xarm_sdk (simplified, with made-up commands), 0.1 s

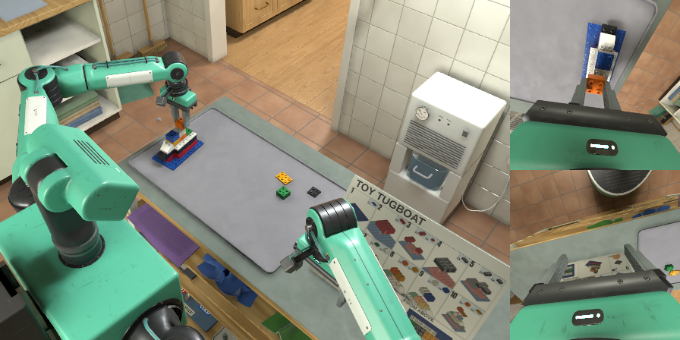R 405 -276 255, 0 0 -100, 0 100 0, 110. L 599 464 129, 0 -1 -100, -21 98 -1, 31. Base. Camera -73 -566 1158, 49 50 -72, 72 -69 1
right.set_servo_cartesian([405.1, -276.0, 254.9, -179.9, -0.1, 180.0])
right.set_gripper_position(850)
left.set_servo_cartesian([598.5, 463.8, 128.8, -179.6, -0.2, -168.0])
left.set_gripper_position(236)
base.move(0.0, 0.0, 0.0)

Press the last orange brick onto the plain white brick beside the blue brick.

right.set_servo_cartesian([405.1, -276.1, 255.0, -180.0, -0.1, 180.0])
left.set_servo_cartesian([590.1, 471.5, 124.6, -179.7, -0.1, -168.4])
left.set_gripper_position(143)
base.move(-0.2, 0.0, 0.0)
